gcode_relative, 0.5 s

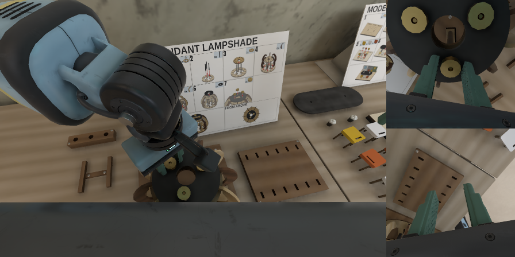R 374 -417 249, 0 1 -100, -55 -83 -1, 36. L 312 48 194, 0 0 -100, -65 76 0, 32. Base. Head 0 57. Camera 178 0 532, 54 0 -84, 0 -100 0

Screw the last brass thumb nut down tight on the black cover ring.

T2 G91 G1 X0.0 Y0.0 Z0.0 A0.0 B-0.1 C2.6 S31.6
